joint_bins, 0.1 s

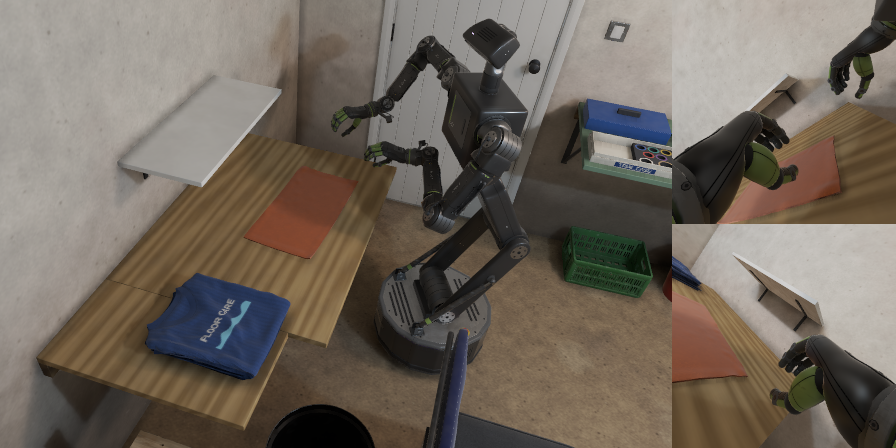R joints 30 90 -74 118 -68 -31 143, 441 -352 137, 61 15 -78, 75 20 63, 35, tips 15 22 124, 21 72 125, 4 72 125, -12 72 122, -28 74 109. L joints 28 5 -92 112 -52 -83 75, 349 -141 138, 68 -23 -69, -66 22 -72, 34, tips 15 -22 124, 20 -71 125, 4 -71 125, -13 -72 122, -28 -74 109. Torso joints 467. Base. Camera 826 1591 1327, -16 -74 -65, -99 14 7

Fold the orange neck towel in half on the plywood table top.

128 128 128 128 128 128 128 92 128 128 128 128 128 128 128 128 128 128 128 128 128 128 128 128 128 128 128 128 128 128 92 128 128 128 128 128 128 128 128 128 128 128 128 128 128 128 128 136 148 116
